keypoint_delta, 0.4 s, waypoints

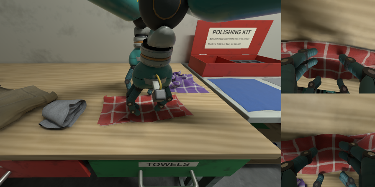R 20 200 229, -5 99 16, -99 -4 -12, 44, tips 0 -31 146, 12 30 147, -12 30 147. L 4 197 321, -2 98 -17, 99 4 10, 44, tips 0 31 145, 12 -30 146, -12 -30 146. Base. Head 0 33. Camera 1055, 0 54 84, 100 0 0

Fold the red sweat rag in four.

R498517502500500500500500500t500500500i500500500m500500500 L502519499496500500505500501t500500500i500500500m500500500 B500500500
